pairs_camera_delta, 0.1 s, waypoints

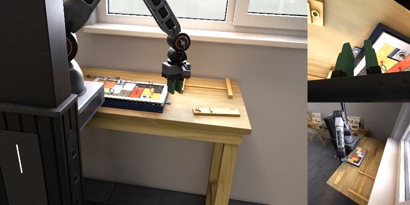R 80 -51 1105, -5 91 41, -89 15 -43, 21. Base. Camera 497, 4 -91 -41

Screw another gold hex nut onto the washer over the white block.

position x=+17 y=+2 z=-2 rotation rx=+0.5 ry=-11.4 rz=-5.4 | base forward=+0 left=+0 turn_left=+0.0
